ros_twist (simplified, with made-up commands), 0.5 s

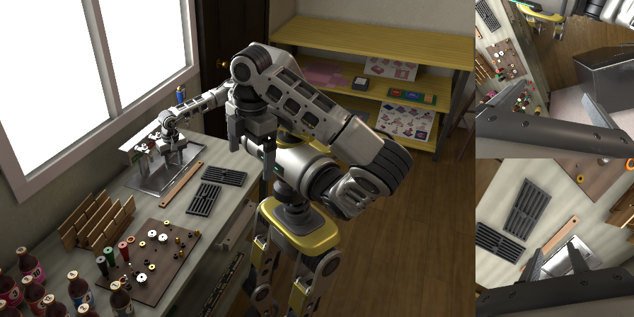R 185 -515 186, 0 0 -100, 100 -6 0, 45. L 280 136 643, 0 0 -100, 0 100 0, 110. Base. Camera 665 661 1124, -45 -67 -59, -82 57 -1

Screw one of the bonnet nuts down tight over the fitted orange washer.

right_twist: {linear: {x: 0.129, y: 0.176, z: -0.083}, angular: {x: 0.00, y: -0.01, z: 0.24}}
right_gripper: {position: 0.045}
left_twist: {linear: {x: 0.000, y: 0.000, z: 0.000}, angular: {x: 0.00, y: 0.00, z: 0.00}}
left_gripper: {position: 0.110}
cmd_vel: {linear: {x: 0.000, y: 0.000}, angular: {z: 0.000}}
